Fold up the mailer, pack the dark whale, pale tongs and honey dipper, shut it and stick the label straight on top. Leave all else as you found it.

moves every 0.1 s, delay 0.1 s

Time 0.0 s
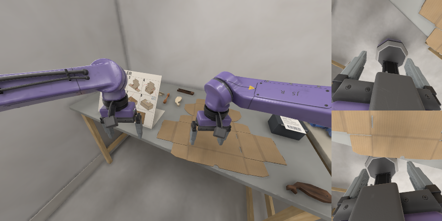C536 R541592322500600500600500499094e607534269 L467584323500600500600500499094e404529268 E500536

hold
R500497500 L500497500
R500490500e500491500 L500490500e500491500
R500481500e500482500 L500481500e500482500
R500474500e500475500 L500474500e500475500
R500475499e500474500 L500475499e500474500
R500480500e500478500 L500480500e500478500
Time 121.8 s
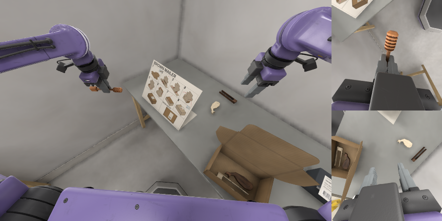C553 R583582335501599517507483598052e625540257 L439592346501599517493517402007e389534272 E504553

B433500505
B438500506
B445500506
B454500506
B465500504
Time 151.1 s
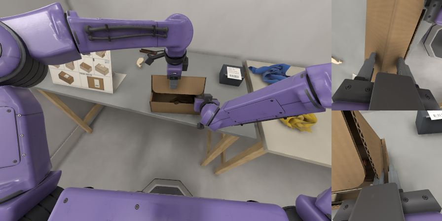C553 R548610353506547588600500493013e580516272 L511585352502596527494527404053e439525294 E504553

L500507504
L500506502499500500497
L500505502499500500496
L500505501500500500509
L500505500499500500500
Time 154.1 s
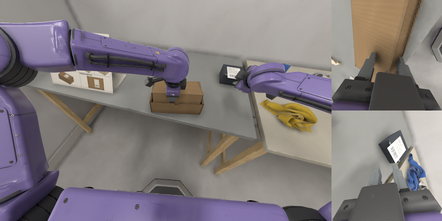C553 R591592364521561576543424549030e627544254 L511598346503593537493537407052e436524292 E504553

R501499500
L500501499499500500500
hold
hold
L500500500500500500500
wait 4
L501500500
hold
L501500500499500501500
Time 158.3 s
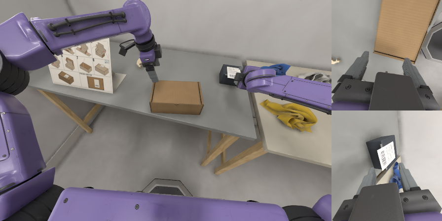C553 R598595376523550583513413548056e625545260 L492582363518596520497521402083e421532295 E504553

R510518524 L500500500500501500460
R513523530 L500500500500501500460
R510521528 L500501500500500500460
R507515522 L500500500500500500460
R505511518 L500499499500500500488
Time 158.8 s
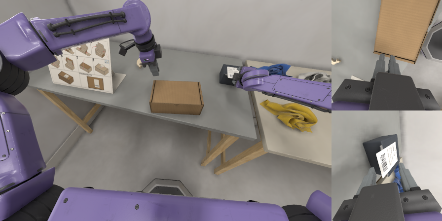C553 R602602386524550583513414549056e622546267 L492582363518596519496521402000e421532295 E504553

R503506511
hold
R500501501
hold
hold
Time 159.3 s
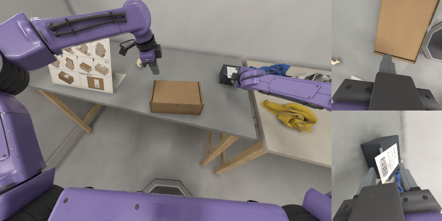C553 R603605390523550583513414548056e619547271 L493582363518596519496520402000e421532295 E504553

R500500500500500500460
R500500500500500500460
R500499500500500500460
R500499500500500500474
hold
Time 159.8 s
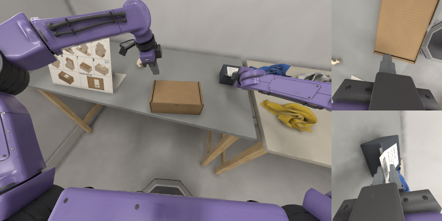C553 R603604390523550583513413548016e619547271 L493582363518596519496520402000e421532295 E504553

hold
hold
hold
R500492500
R500483501e501496496
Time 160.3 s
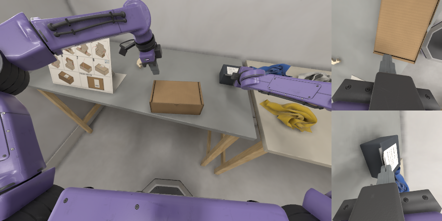C553 R603604390523550583513413548000e619547271 L493582363518596519496520402000e421532295 E504553

R501474502
R500470501
R500464499
R498459497
R491453492502498500500
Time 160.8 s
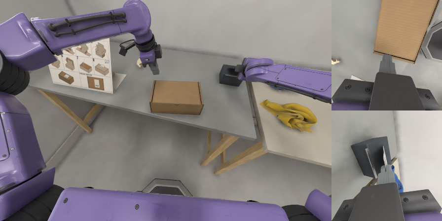C553 R603592390523550583513413548000e619544269 L493582363518596519496520402000e421532295 E504553

R482450486503496500500
R468456476504494499500e507490477
R456464468505493499500e506492478
R446476464505494499500e504493482
R442484463504495499500e499490488
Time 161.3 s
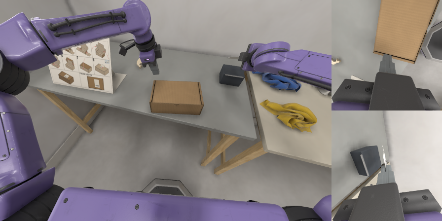C553 R591573381518545587509411544000e620537260 L493582363518596519496520402000e421532295 E504553

R439491464503495499500
R438496465503496500500
R436502466503496500500
R436505467503496500500
R435510470503496499500e472479515
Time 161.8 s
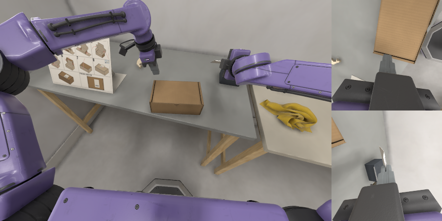C553 R564570365512540591506409540000e617531258 L493582363518596519496520402000e421532295 E504553

R435513473503496500500e466480520
R435518476503497500500e458481525
R436521480503497500500e451482528
R438526485502497500500e446487532
R442530492502497500500e444494534
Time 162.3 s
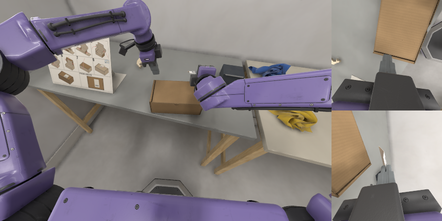C553 R535577354508536593503407536000e601522266 L493582363518596519496520402000e421532295 E504553

R451533499e448502533
R461531504e456508528
R476521504
hold
hold
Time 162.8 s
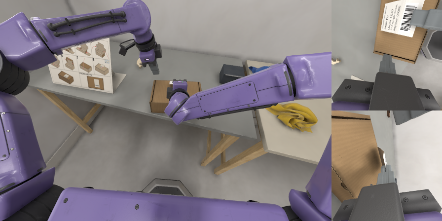C553 R517589354506534594502406534000e579522279 L493582363518596519496520402000e422532295 E504553

hold
hold
hold
hold
R500507499 L516505504
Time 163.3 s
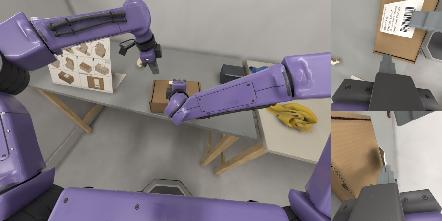C553 R517589354506535594503406534000e579522280 L493582363518596519496520402000e422532295 E504553

R500514497 L531509508
R500519493 L544513511e539508516
R501518491 L546514512500499500500e541511516
R500517490 L546514511
R499516490 L543514511
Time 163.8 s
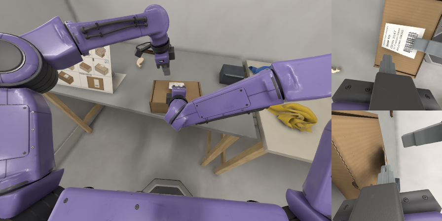C553 R517595351506534594503406534000e576523282 L507586367518597519496520402000e433534300 E504553

R499516492 L537519510
R500515493 L529525508
R500511496 L517531505
L507533502
L501529500
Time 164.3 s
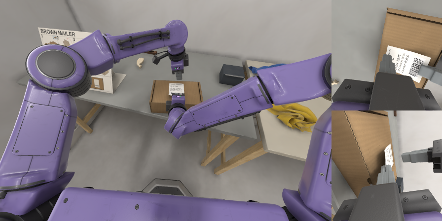C553 R517602348506534594503406534000e573525284 L521597371518597519497520402000e448540304 E504553

L500522499
L500516500
L500512500e497507504
L500508500
hold
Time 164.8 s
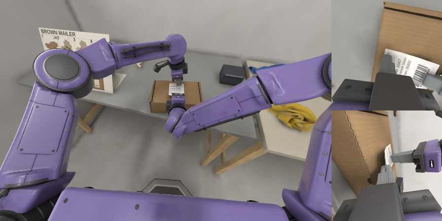C553 R517602349506534594502406534000e573525285 L521604371518596520497521402000e448543306 E504553

hold
hold
R500498497500500500514e503500499
R500495493e504498496
R500491482e504492491
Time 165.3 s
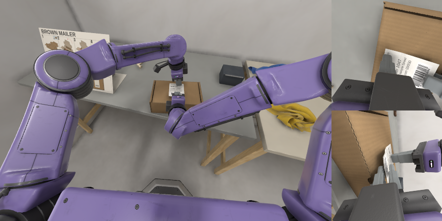C553 R517601348506534594502406534014e573525285 L521605371518596520497521402000e447544306 E504553

R502488474498500500500e506487486 L500506501
R515485473493500500500e527486478 L500499501
R532484477487500501500e553490470 L500493499
R548483484481501502500e576499461 L499493488
R556483487478501502500e583509456 L499496477
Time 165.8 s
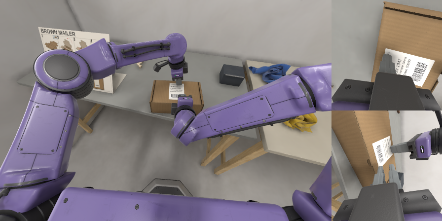C553 R523595337506543590503410543014e582520277 L521603370518596519497520402000e448544306 E504553

R559483494476503503500e579520455 L499505478
R560484501474505505500e567527459 L499512488
R560486512472507507500e551530469 L500512498
R559488520471507508500e535526481 L500506501
R558489526472506507500e520520494 L500499501
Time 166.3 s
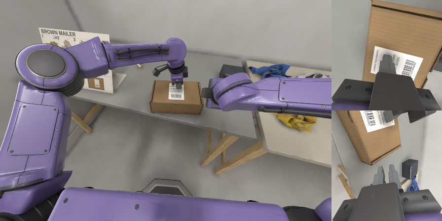C553 R549588338506574567512433573014e614529259 L521604364518596520497521402000e443540305 E504553

R556488529474505506500e508512504 L500493499
R554487530476505505500e499506511 L499492488
R550486528479504505500e494503516 L498496478
R534490518486503503500 L498506478
R517494509 L499513488
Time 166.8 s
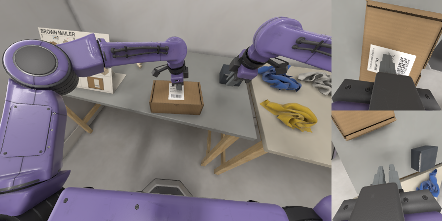C553 R573583350502594534523467591014e619535260 L520603359518596520497521402000e442538303 E504553

L500512497
L500506500
R500501501500500500500 L500499500
R500501501 L499493498
L499492485
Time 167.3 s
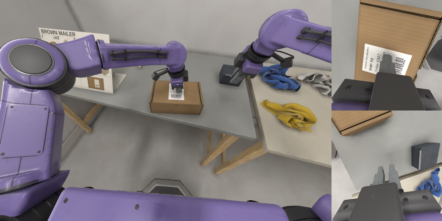C553 R576582351502595531524470592014e618535262 L520605358518596520497521402000e441537303 E504553

L498496472
L498506473
L499512485
L500512497
L500506501
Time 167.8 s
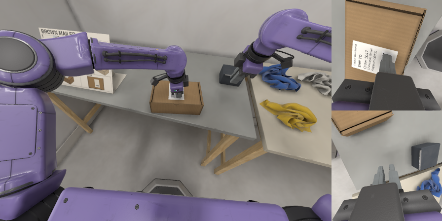C553 R576582351502595531524470592014e618535262 L520605350518596520497521402000e438533300 E504553

L500496501
L500487501
L500485501e497498498
hold
hold
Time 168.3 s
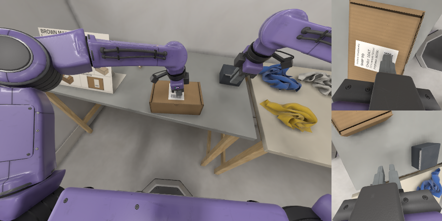C553 R576582351502595531524470592014e618535262 L519601350518596519497520402000e438532299 E504553

hold
hold
hold
R500500499500500500540 L497480500500499500540
R500500500500500500540 L492462501500498501540
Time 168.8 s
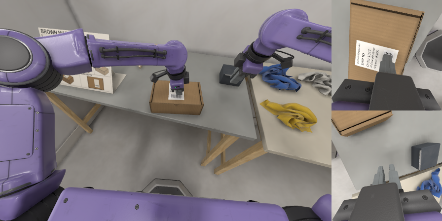C553 R576582351502595531524470592014e618535262 L519601350518596519497520402000e437532299 E504553

R500500500500500500534 L476452505502495502540
L459459508503493503523e476485484
L442471512503492504500e465490484
L434482513503493504500e460495485
L430490513503494505500e458498484
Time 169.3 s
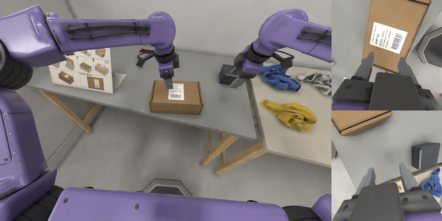C553 R576582351501595531524470592060e618535262 L504584353513596524505524403060e430526293 E504553

L430494511503495504500e457502483
R500500499 L430497510502496504500e458505483
L430499509502497504500e459508482
L430500508502497505500e460510481
L433501507502497504500e463512482
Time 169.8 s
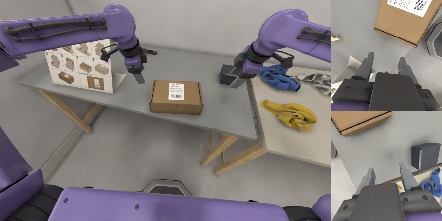C553 R576582351502595531524470592060e618535262 L473582358506596529509528404060e411527286 E504553

L453501505502498503500
L477501502
hold
hold
hold
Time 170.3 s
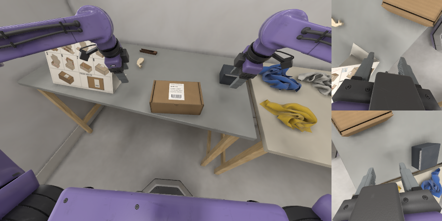C553 R576582351502595531524470592060e618535262 L458582359503595531510531405060e400531280 E504553

hold
hold
hold
hold
hold
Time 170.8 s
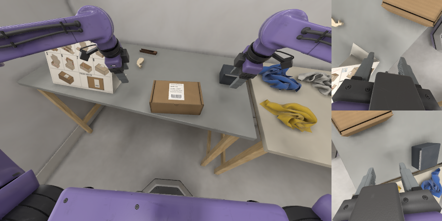C553 R576582351502595531524470592060e618535262 L458582359502595531510531405060e400530280 E504553

hold
hold
hold
L500500500
hold
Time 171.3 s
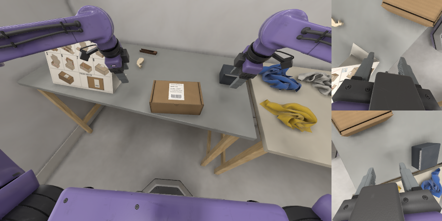C553 R576582351502595531524470592060e618535262 L458582359502595531510530405060e401530281 E504553

done
